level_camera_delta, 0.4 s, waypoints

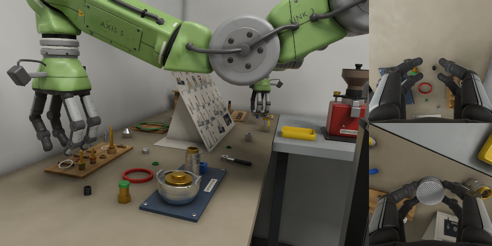R 339 226 1256, 0 100 0, 4 0 -100, 46, tips 19 -31 147, 18 31 146, -18 31 146, -18 -32 146. L -205 156 490, 0 100 0, -90 0 43, 32, tips 18 24 146, 18 -24 147, -18 -24 146, -18 24 147. Base. Camera 287, 1 22 97, 100 -3 0

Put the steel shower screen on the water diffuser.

R498414539500500500484t500505499i500494499m500497500r500502500 L500500500500500500500t500501500i500500501m500500500r500500500 B500500500
